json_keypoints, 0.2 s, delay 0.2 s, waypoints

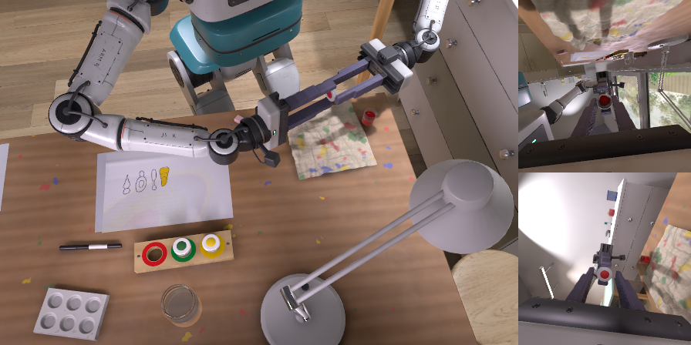R 399 -7 912, 0 100 -1, 0 -1 -100, 51. L 399 13 912, 0 -100 1, 100 0 0, 35. Base. Camera 824 -432 1629, -41 24 -88, 52 85 -1
{"right": {"points": [398.7, -126.6, 912.2, 398.9, -6.4, 947.0, 399.0, -6.8, 876.1]}, "left": {"points": [399.6, 133.2, 911.3, 427.2, 13.1, 912.0, 371.8, 13.2, 912.0]}, "base": [0.0, 0.0, 0.000]}

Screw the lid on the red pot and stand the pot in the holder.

{"right": {"points": [398.7, -126.9, 913.4, 399.0, -6.6, 934.1, 399.6, -7.3, 889.2]}, "left": {"points": [399.6, 133.1, 911.4, 422.2, 13.1, 912.0, 376.6, 13.2, 912.1]}}
